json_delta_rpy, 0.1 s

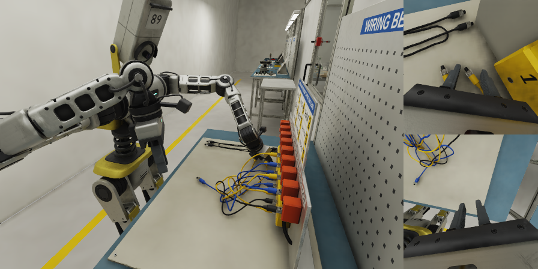R 328 -348 263, 18 7 -98, 42 -91 1, 24. L 569 215 19, 40 51 -76, 79 -62 0, 46. Base. Camera 553 -764 530, -27 88 -38, 95 30 0

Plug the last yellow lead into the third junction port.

{"left": {"position": {"x": -3.6, "y": -0.9, "z": 0.0}, "rotation": {"roll": -0.3, "pitch": 0.4, "yaw": 3.2}, "grip": 0.30}}
